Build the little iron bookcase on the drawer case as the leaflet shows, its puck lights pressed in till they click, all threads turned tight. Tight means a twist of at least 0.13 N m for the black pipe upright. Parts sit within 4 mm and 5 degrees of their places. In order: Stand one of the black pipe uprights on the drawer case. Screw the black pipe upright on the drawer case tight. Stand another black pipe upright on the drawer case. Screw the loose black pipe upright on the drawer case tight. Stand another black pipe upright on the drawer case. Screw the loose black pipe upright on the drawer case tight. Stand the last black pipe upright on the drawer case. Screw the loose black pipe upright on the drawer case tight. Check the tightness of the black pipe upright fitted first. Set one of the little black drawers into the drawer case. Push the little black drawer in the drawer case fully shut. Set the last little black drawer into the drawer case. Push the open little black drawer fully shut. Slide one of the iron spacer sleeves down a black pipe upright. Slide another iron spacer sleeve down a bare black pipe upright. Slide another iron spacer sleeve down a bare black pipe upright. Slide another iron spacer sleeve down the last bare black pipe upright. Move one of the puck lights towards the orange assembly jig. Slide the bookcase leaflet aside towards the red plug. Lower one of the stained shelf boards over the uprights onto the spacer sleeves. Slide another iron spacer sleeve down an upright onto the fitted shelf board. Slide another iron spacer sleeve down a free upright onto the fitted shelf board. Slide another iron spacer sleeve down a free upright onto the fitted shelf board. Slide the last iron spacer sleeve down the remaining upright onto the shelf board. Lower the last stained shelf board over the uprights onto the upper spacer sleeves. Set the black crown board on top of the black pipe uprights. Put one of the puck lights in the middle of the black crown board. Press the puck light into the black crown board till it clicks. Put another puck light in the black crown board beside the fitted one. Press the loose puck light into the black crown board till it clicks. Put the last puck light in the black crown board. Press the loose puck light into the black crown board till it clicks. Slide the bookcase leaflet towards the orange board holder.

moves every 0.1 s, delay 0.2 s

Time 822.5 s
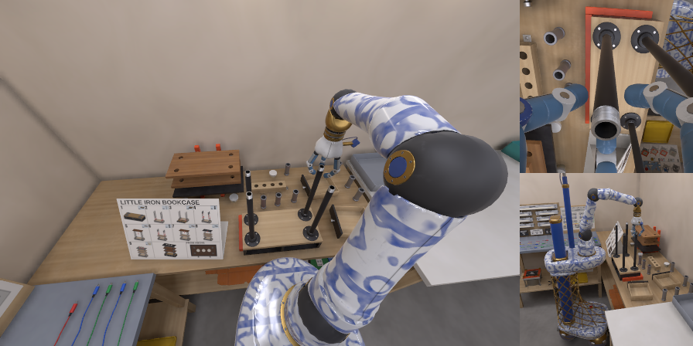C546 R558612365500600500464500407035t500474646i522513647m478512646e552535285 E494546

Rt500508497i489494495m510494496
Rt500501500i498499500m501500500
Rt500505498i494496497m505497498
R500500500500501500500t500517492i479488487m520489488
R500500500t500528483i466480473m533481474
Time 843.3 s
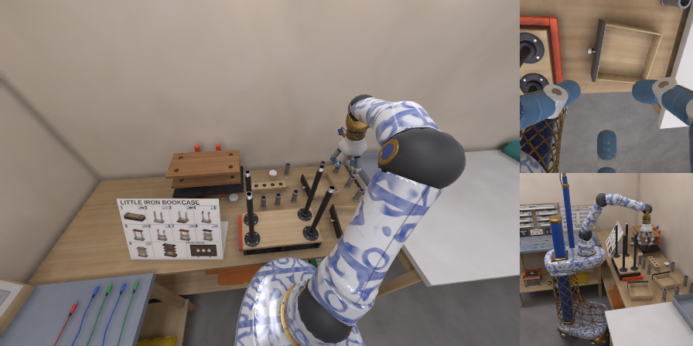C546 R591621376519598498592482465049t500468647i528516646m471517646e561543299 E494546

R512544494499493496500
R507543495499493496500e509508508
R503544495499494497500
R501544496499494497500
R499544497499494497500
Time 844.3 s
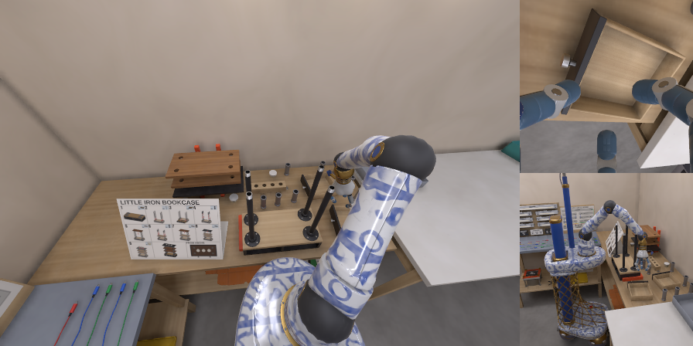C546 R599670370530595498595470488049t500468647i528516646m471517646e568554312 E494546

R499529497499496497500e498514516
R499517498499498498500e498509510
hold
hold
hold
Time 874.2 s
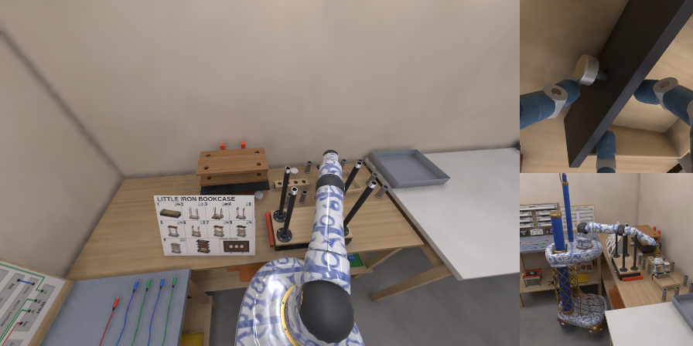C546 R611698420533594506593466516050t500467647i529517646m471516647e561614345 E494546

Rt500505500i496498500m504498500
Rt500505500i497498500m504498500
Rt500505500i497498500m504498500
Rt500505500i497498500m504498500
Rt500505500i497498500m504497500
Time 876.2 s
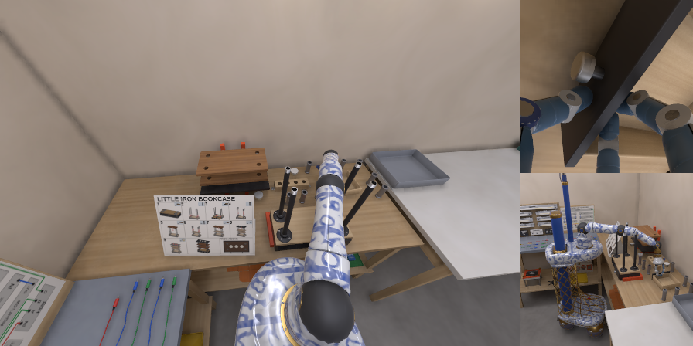C546 R611698420533594506593466517014t500478647i510507648m492507648e561614345 E494546

Rt500522489i476484480m524483480
Rt500533480i466478464m535477464
Rt500535477i464477460m537476459
Ri465477461
Rt500534478
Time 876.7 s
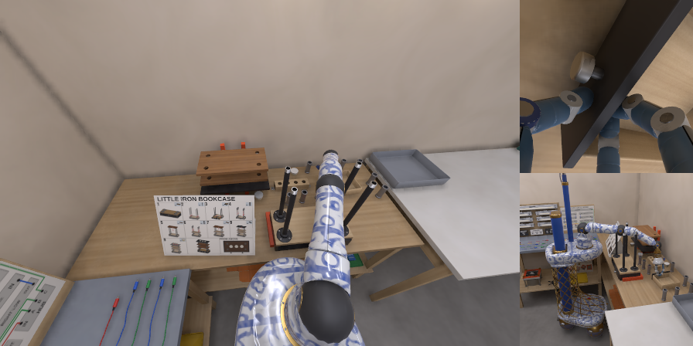C546 R611698420533594506593466517007t500480646i505506646m495506646e562615344 E494546

hold
hold
R500498501
R500493501
R500485500500499501500
R497474498500496502500
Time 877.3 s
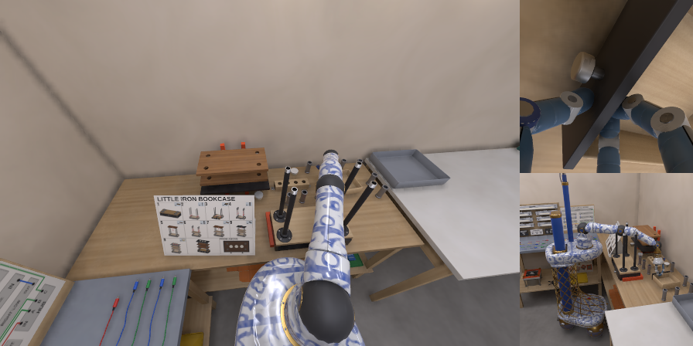C546 R611698420533594506593466517007t500481646i505506646m495506646e562615344 E494546

R494466497500493503500
R489467496500488501500
R486474494500483499500
R483477493501482498500e494454489
R484478492501482498500
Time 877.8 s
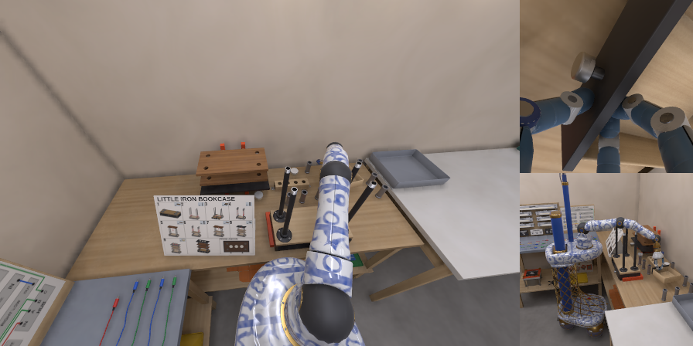C546 R607684419530595510590469530007t500481646i505506646m495506646e560598343 E494546

R484479491501482499500
R482479491502481499500
R481480489502481498500
R481481486502482499500
R480482484502482499500
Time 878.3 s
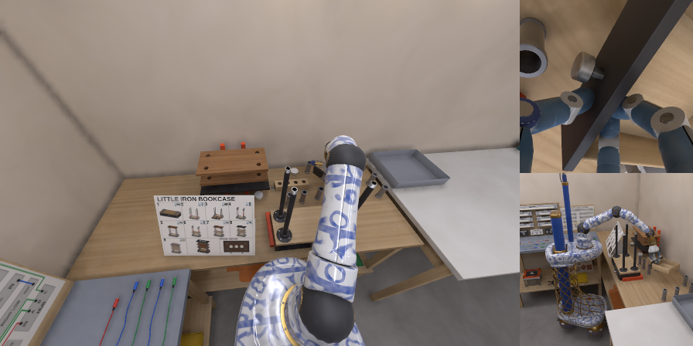C546 R598673415527593523573464558007t500481646i505506646m495506646e558575335 E494546

R478483482502482499500
R476484480502482500500
R476485478502482500500
R475485475502481500500
R474485475502481500500
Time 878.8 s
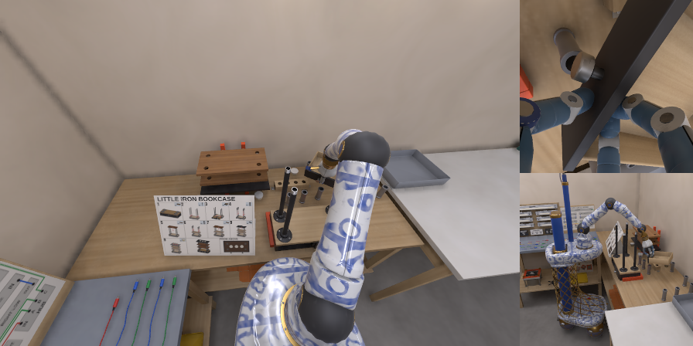C546 R586664405519592535548460578007t500481646i505506646m495506646e557559323 E494546

R474485475502482500500
R476486476502483501500
R481489482501486501500
R487493488500490501500
R493496494500495501500
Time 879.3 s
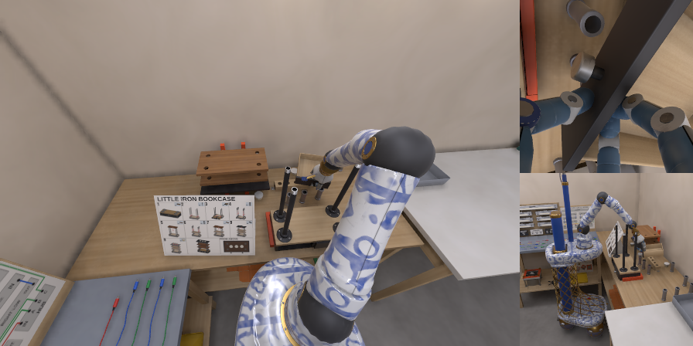C546 R572657393507590543519457588007t500481646i505506646m495506646e559546307 E494546

hold
hold
hold
hold
hold
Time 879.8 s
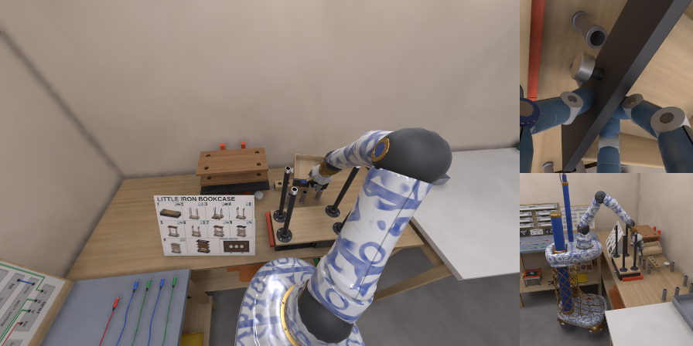C546 R569655390503590543514457589007t500481646i505506646m495506646e561545303 E494546

B495501500
B486503500
B476504500
B467506500
R500499499501500500500 B459508500
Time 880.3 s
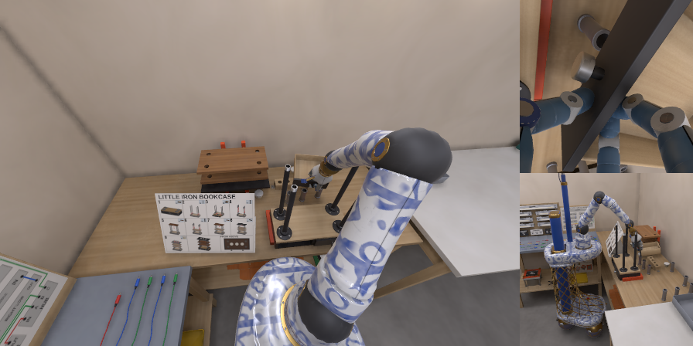C546 R569656390503590543514457589007t500481646i505506646m495506646e561545304 E494546

B452509499
R500499499 B444510499
R501499499 B438512500
B435512500
B435512499
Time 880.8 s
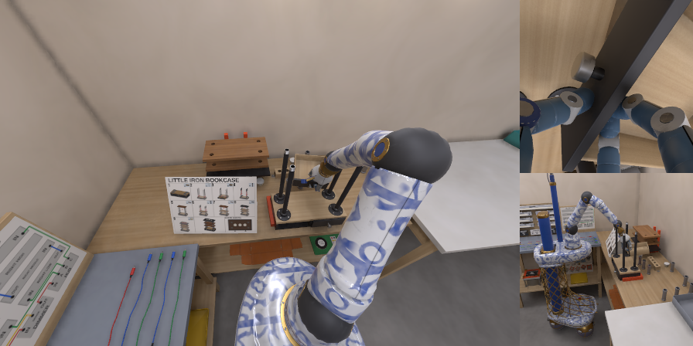C546 R569656390503590543514457589007t500481646i505506646m495506646e561545306 E494546

B434513499
B434513500
B437512500
B441511499
B446510499
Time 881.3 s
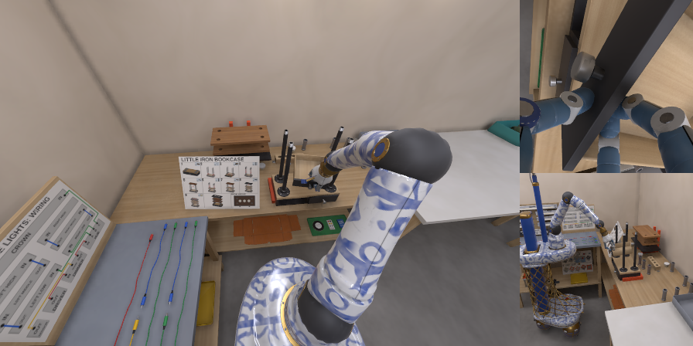C546 R569655390503590543514457589007t500480646i505506646m495506646e561545307 E494546

B454508500
B462507500
B471506500
B480504500
B491501500
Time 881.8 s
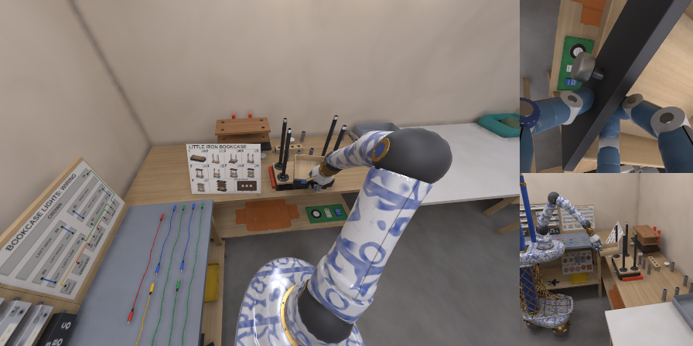C546 R569655390503590543514457589007t500481646i505506646m495506646e561545305 E494546

hold
hold
hold
hold
hold
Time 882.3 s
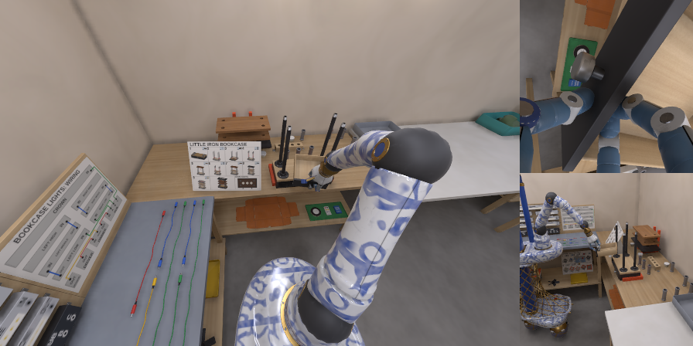C546 R569656390503590543514457589007t500481646i505506646m495506646e561545303 E494546

hold
hold
R497506500501499501500
R493515500501497501500
R492526496501496500500
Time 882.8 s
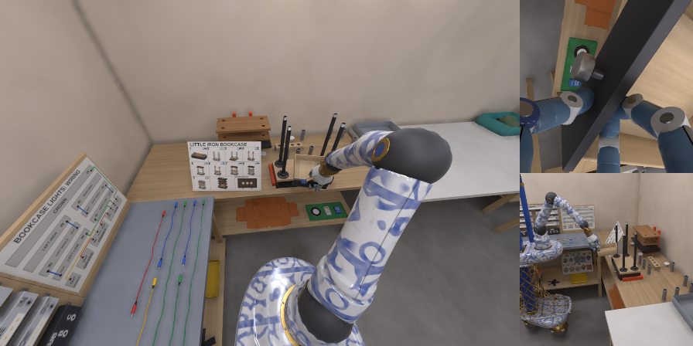C546 R569656390503590543514457589007t500481646i505506646m495506646e561545303 E494546

R491534489501495500500
R490538485501495501500
R491538485501495501500
R491539485501495500500
R491539485501495500500
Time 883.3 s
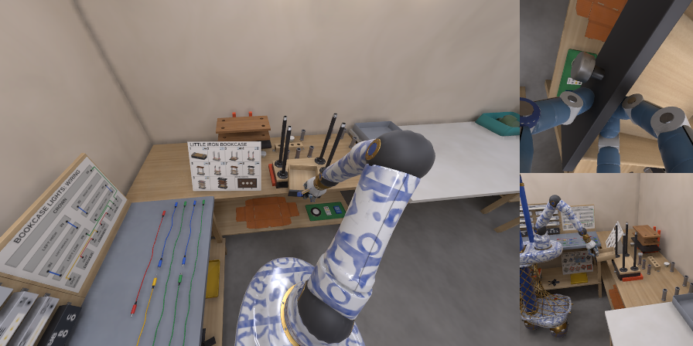C546 R564673386499590544507456589007t500481646i505506646m495506646e563550310 E494546

R492538487501495500500
R492537489501495500500
R494534496
R496528503500499500500
R498520505
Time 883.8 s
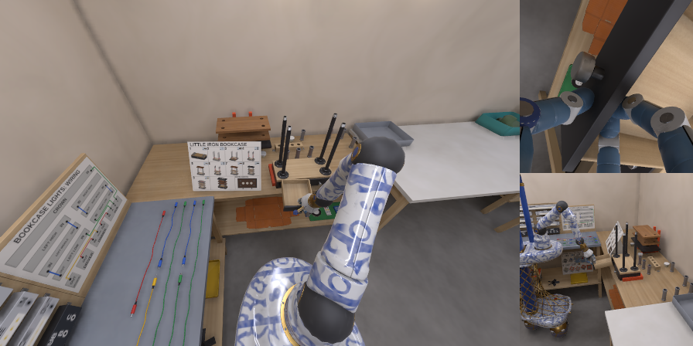C546 R560694379494589545498455589007t500480646i505506646m495506646e565561322 E494546

R500512504
hold
R500500501
hold
hold
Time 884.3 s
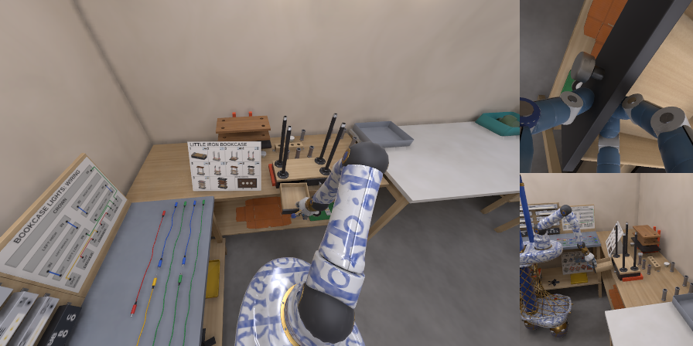C546 R559703382494589545498455589007t500480646i505506646m495506646e565569329 E494546

R499500499500499500500
R499501499
R499501502500499500500
R499500505
R499499506
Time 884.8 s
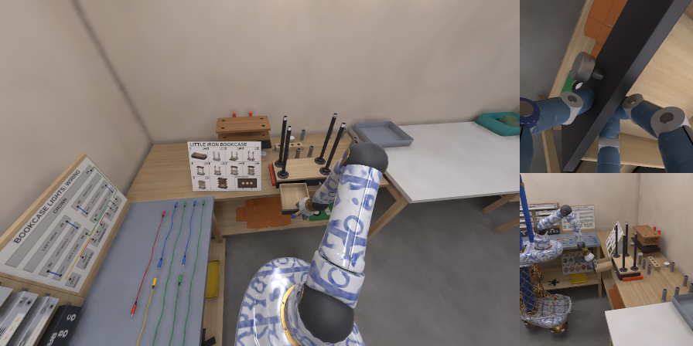C546 R559703382494589544497456590007t500480646i505506646m495506646e565570329 E494546

R499499506
R499500505
R498502502
R497503500
R496503500
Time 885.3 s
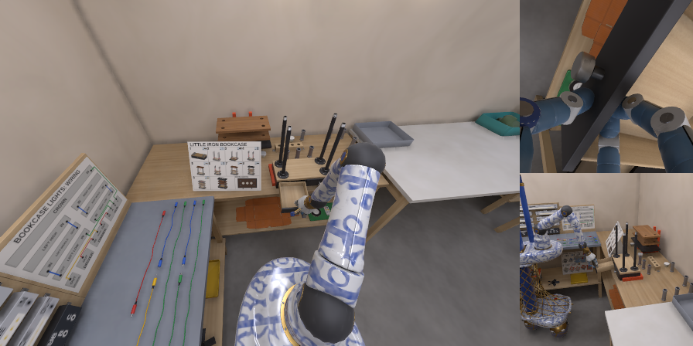C546 R558704385494590544496456590007t500480646i505506646m495506646e564571330 E494546

R497500501499499500500
R499495503496498500500m536477461
R501490505494498500500i466477462
R503488507493498500500
R504488508493497499500
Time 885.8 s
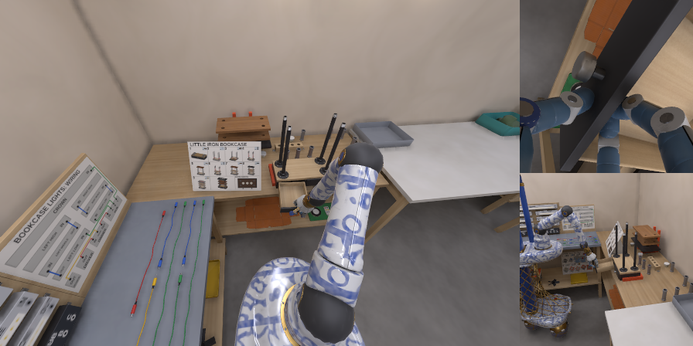C546 R557703385493591540495460591007t500480646i505506646m495505646e564571330 E494546

R503490508493497499500
R502492508495498500500
R502494508
R501497505499500500500
hold
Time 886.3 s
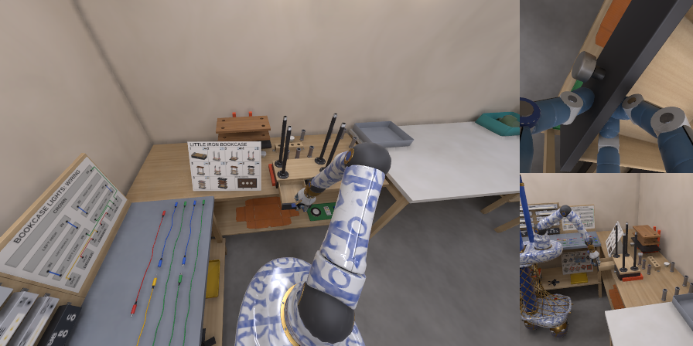C546 R559698389493596529491471595007t500480646i505506646m495505646e566570328 E494546

hold
R500499500
R500499502
R500498509500499500500
R501496518499499500500
R500496526
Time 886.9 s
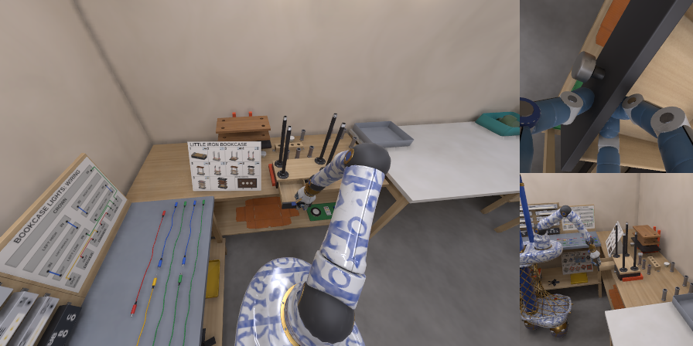C546 R559698390493596528491472595007t500481646i505506646m495505646e566570329 E494546

R499498532
R497499536500500500500
R497499537
R497499535
R497499530
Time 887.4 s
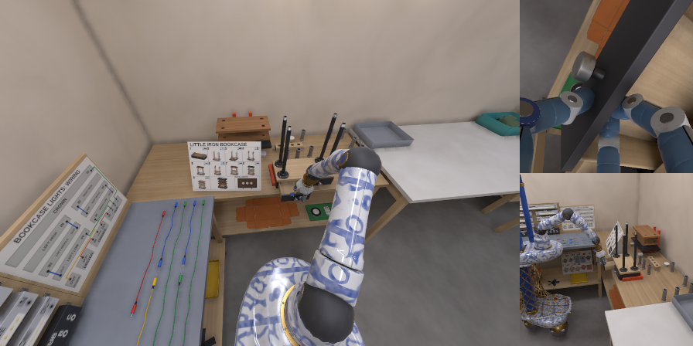C546 R559697405493596526490474596007t500480646i505506646m495505646e566577333 E494546

R498499518
hold
hold
hold
hold
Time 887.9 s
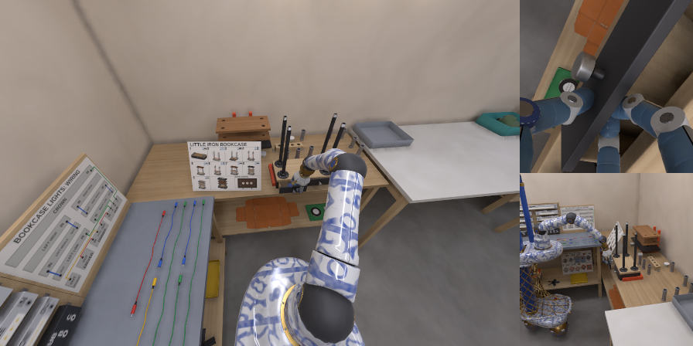C546 R557697417493596526490474596007t500480646i505506646m496505646e564585338 E494546

hold
R500500499
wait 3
Rt500530482i469479468m532479467
Rt500514492i488490487m513490486
Rt500494499i514505499m486505499
Rt500487501i523511501m476511501
Rt500486501i523510502m476511502
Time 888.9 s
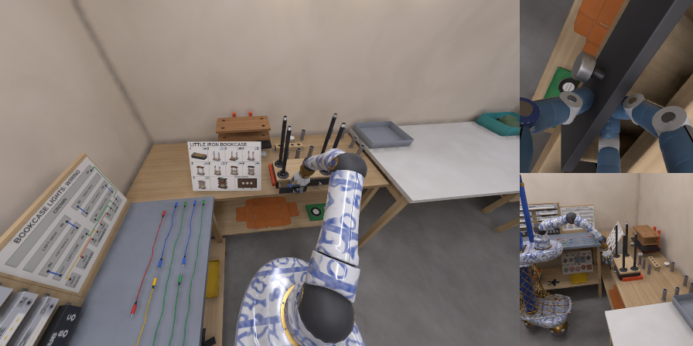C546 R557697417493596526490473596008t500480646i506506645m495506645e564585338 E494546

R501500500i517508502
Rt500497500i506503500m494503500
R500499500t500501500i501501500
R500497498504501500500
R500495496509501500500
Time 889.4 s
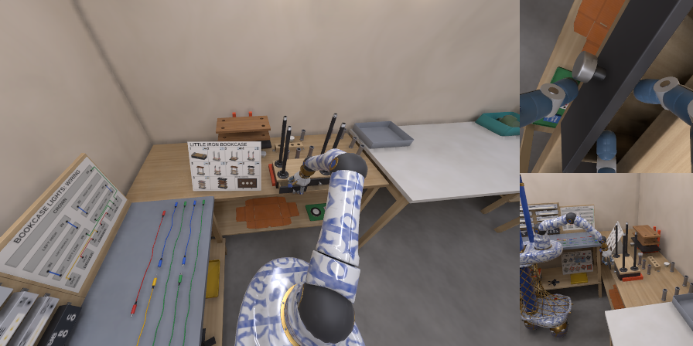C546 R557697417493596526490473596052t500466646i529517646m471517646e564585338 E494546

R500493495513500500500
R500493495514500500500
R500493495514501500500
R501493496514501500500
R500494496514500501500
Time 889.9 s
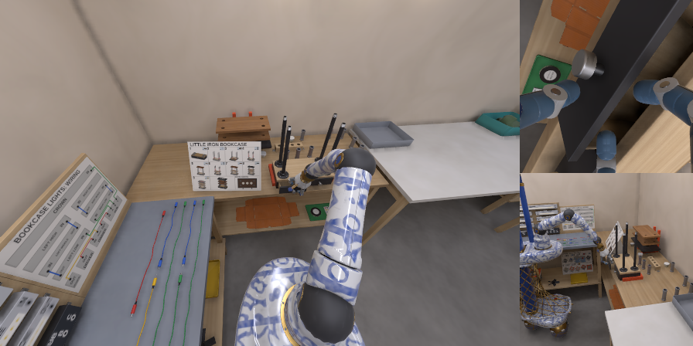C546 R558694416494589545491455589050t500467646i529517646m471517646e564578334 E494546

R500495497514500501500
R501496498514501501500
R500498499514501501500e499503502
R500499500514500501500
R499499501514500502500
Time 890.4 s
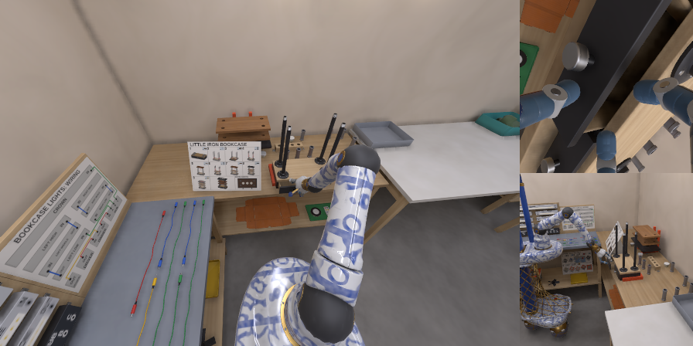C546 R558691415493574567493433574050t500467646i528517646m471517646e564574332 E494546

R500499505512500501500
R500499510510500501500
R498500516506500501500
R498500520
R498500517
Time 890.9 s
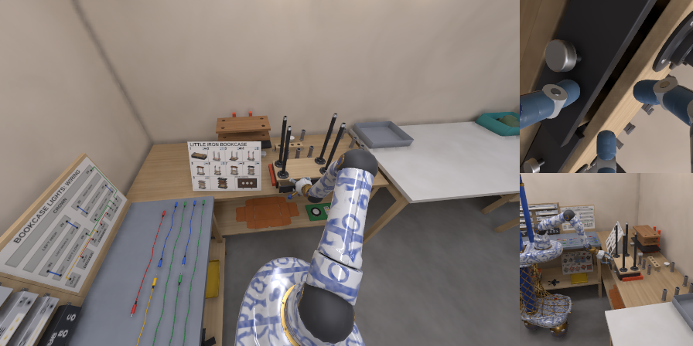C546 R557690419492558581494419558050t500467646i528517646m471517646e566579334 E494546

R499499512
R499500508
R499500507
R499500505
hold
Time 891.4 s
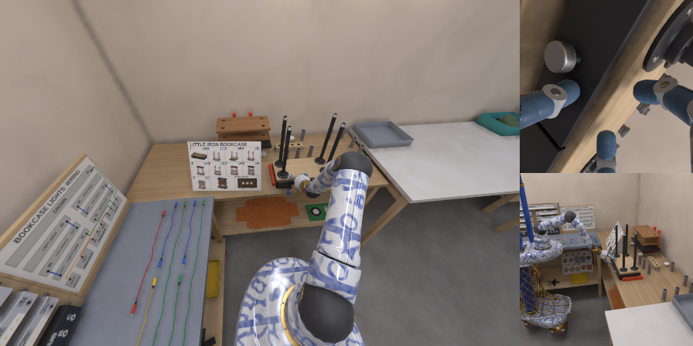C546 R557690426492558581495418557050t500467646i528517646m471517646e565582336 E494546

hold
R500494495
R501487489
R501476482500501503500
R500468480499503507500
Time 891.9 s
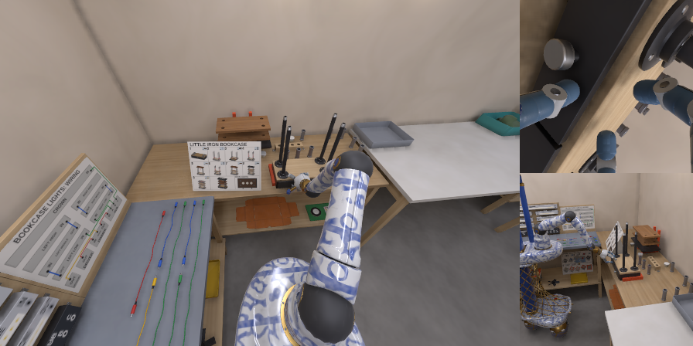C546 R557688425492557581494418557051t500467646i528517646m471517646e565581336 E494546

R498466487497505511500
R495468496496506514500
R494469502496506516500
R494470504496507517500
R496471505496507517500
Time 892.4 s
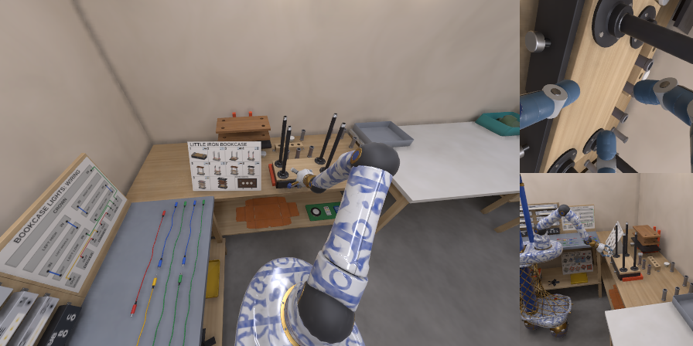C546 R555672419488559580514421560050t500467646i528517646m471517646e568568326 E494546

R498473506495507516500
R504475507495507516500
R509478508495507516500
R518482512495507516500
R527487514495507515500
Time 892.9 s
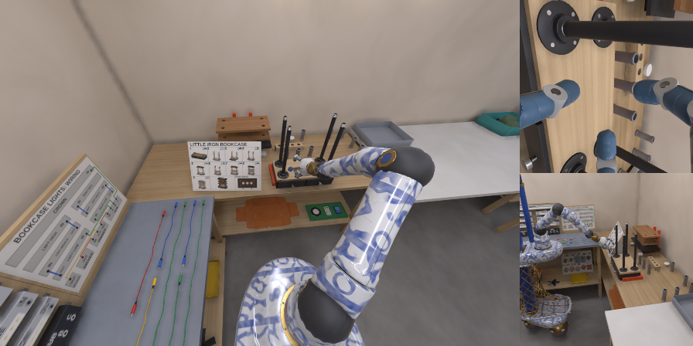C546 R555657422481561577545436562050t500467646i528517646m471517646e577563316 E494546

R538493517495507514500
R544499517495506513500
R539502514496505511500
R526502509498504507500
R512500505499502503500
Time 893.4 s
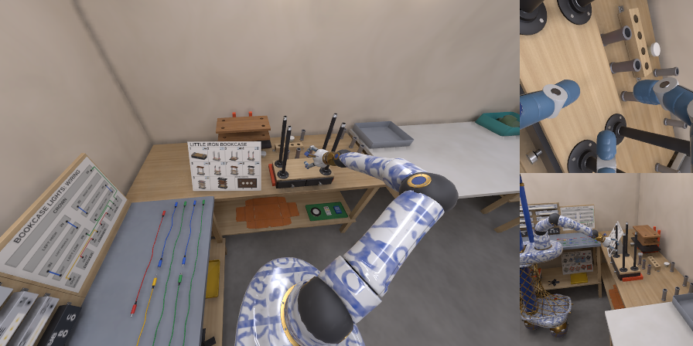C546 R572653429474563573567458560050t500467646i528517646m471517646e595577310 E494546

hold
hold
R500500500501500500500
R500500500
hold
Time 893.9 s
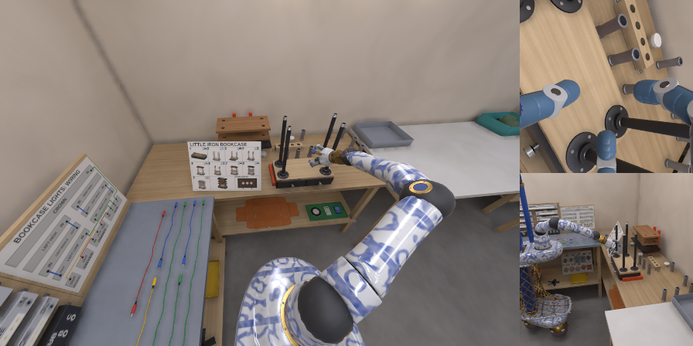C546 R577653431473563573571462559050t500467646i528517646m471517646e599584310 E494546

hold
hold
R499500500
hold
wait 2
B501500500
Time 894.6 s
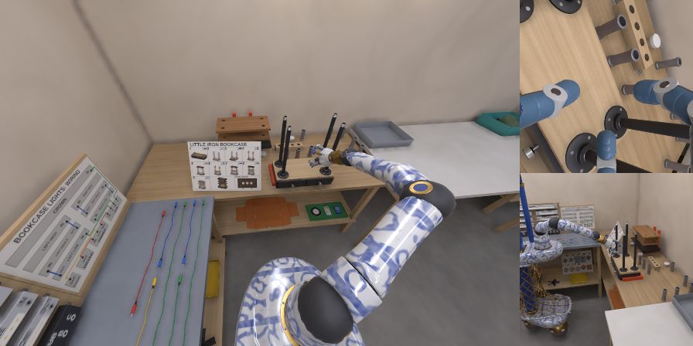C546 R577653431473563573571461559050t500467646i528517646m471517646e599584310 E494546

B506501500
B512503500
R499500502 B519504500
B525505500
B530506500
B535507500
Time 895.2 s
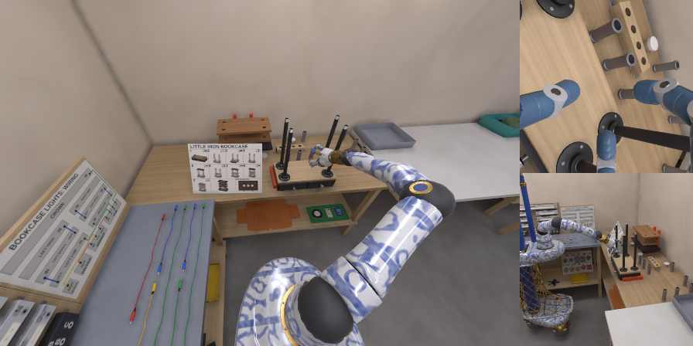C546 R577653432473563573571461559050t500467646i528517646m471517646e600584309 E494546

B538507500
B541508500
B543509500
B543509501
B542508501
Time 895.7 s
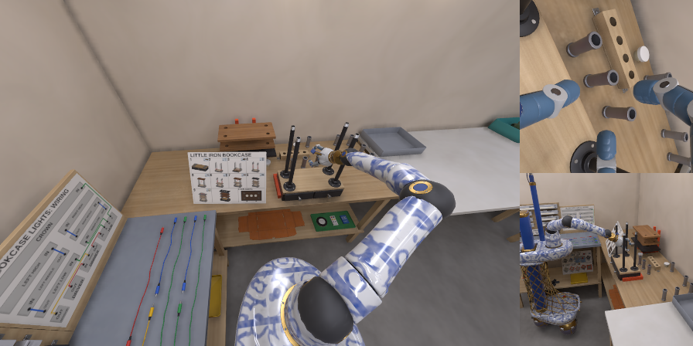C546 R577653432473563573571461559050t500467646i528517646m471517646e600584308 E494546

B542508500
B538508500
B534507500
B529506500
B524505500
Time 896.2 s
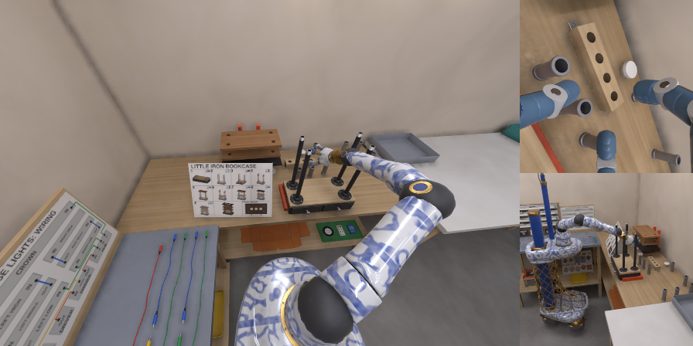C546 R577653431473563573571461559050t500467646i528517646m471517646e600584308 E494546

B519503500
B512502500
B505501500
hold
hold
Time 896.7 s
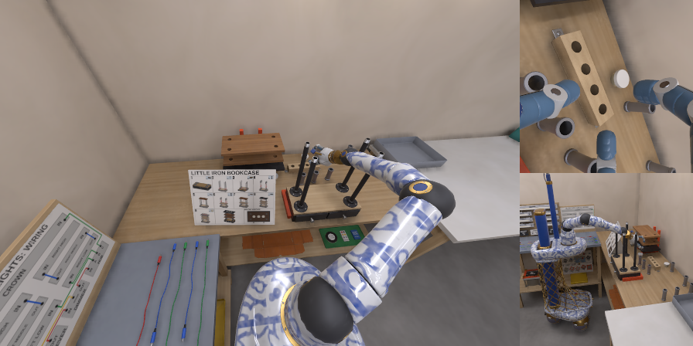C546 R577654431473563573571462559050t500467646i528517646m471517646e599584310 E494546

hold
hold
hold
R501505497499501502500
R502512494498502505500
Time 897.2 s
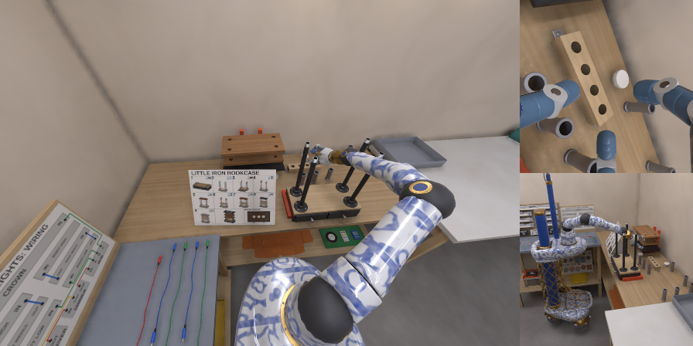C546 R577653432473563573571461559050t500467646i528517646m471517646e599584310 E494546

R502521493496504508500
R502529492494506511500
R502533492493507512500
R503535491493508512500
R503534491493508512500
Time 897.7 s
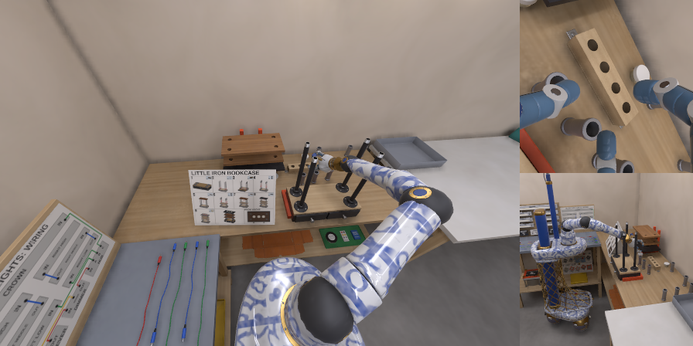C546 R578664428469564571579476556050t500467646i528517646m471517646e602589310 E494546

R502532492493507511500
R502524494495505509500
R501516495497503506500
R501508497
hold
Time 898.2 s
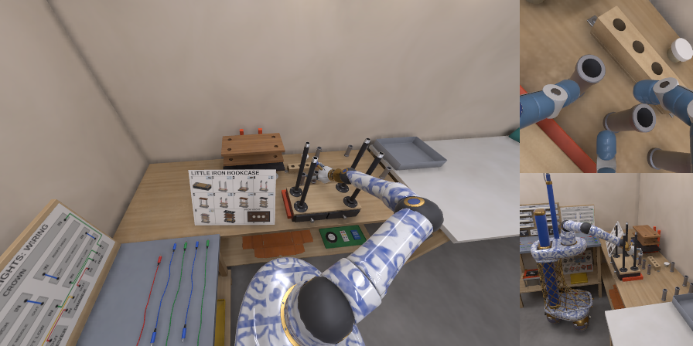C546 R579680424465565567588499547050t500467646i528517646m471517646e605600310 E494546

hold
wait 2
Rt500488500i491495500m509495500
Rt500477500i491495502m509495502
Ri491495502m509495502
Ri491494502m509495502
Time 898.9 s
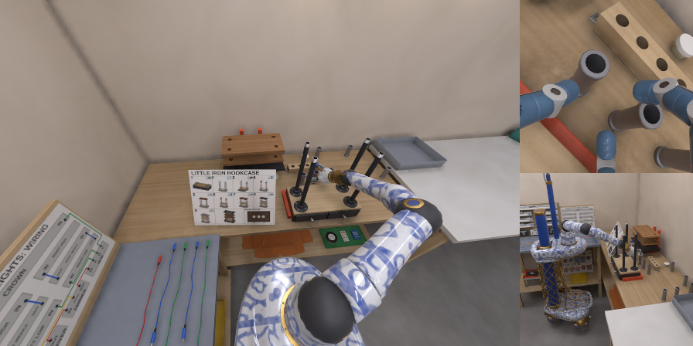C546 R579681424465565567588500547050t500465646i527516646m472516646e606602310 E494546

Ri490494500m511494500
Ri488493498m512493498
hold
hold
hold
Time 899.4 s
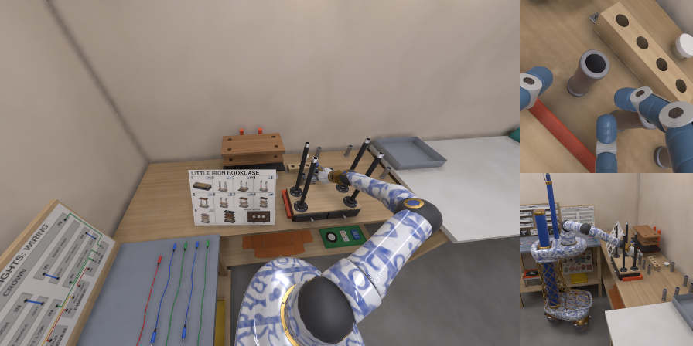C546 R579681424465565567588500547040t500444646i512507648m488507648e606602310 E494546

R499502503499501500500
R498506506
R495511510
R494514513
R494516514
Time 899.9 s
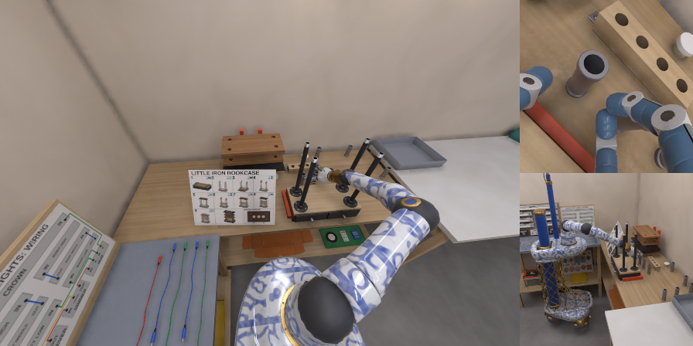C546 R579682425465566567589500546033t500444646i507504647m492505647e605602312 E494546

R494517514
R492515512
R491512508
R493507504500501500500
R495503502
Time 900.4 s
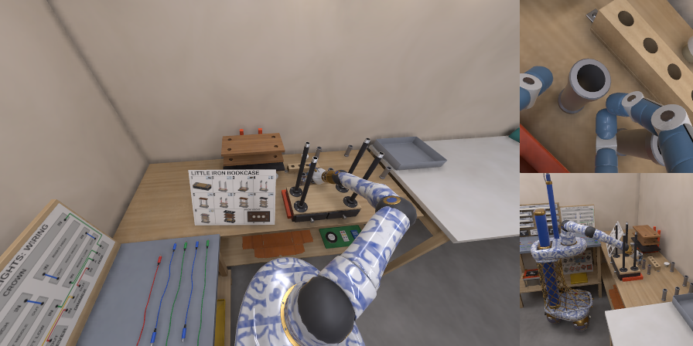C546 R575691432465566567589500546033t500444646i507504647m492505647e600611319 E494546

R498501501
hold
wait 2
Rt500506500i496498500m504497500
hold
Rt500506500
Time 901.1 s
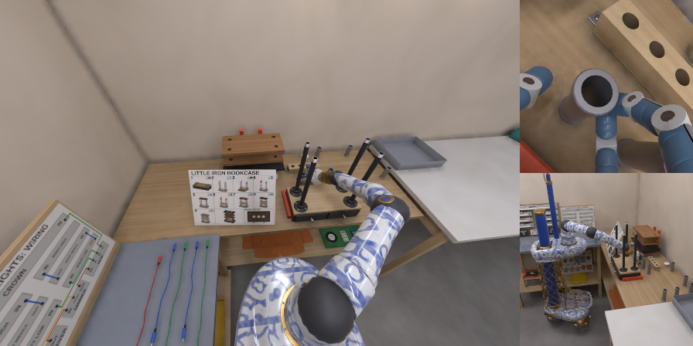C546 R573693434466566567589500545033t500444646i507504647m492505647e599612321 E494546

Rt500505500i497498499
Rt500505500
Rt500505500
Rt500505500
Rt500505500
